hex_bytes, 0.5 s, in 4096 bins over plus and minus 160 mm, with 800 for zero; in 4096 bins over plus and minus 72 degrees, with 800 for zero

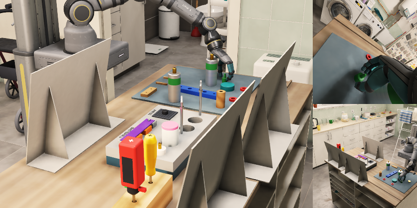R 271 655 1826, 0 100 1, 54 1 -84, 34, tips 13 16 104, 20 62 105, 5 63 105. Base. Camera 689, -1 39 92, 100 1 0

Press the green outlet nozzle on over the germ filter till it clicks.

80A80581E800800800ABE7FD83B7FF8007CF8018007C5800800800800
